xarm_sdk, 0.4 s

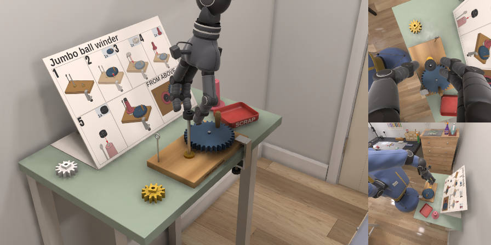R 586 50 156, 5 22 -97, 97 -25 0, 49, tips 0 -37 177, 15 35 178, -15 35 178. Base. Camera -44 681 651, 62 -60 -51, -70 -71 -1
arm.set_servo_cartesian([586.0, 50.0, 156.2, -179.9, -13.2, 75.7])
arm.set_gripper_position(275)
arm.move_thumb(0.0, -36.8, 176.7)
arm.move_index(15.2, 34.7, 178.2)
arm.move_middle(-15.2, 35.3, 178.2)
base.move(0.0, 0.0, 0.0)

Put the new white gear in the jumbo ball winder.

arm.set_servo_cartesian([583.7, 46.5, 153.0, -179.8, -30.5, 75.6])
arm.set_gripper_position(288)
arm.move_thumb(0.0, -37.7, 176.7)
arm.move_index(15.2, 36.2, 178.3)
arm.move_middle(-15.2, 36.4, 178.2)
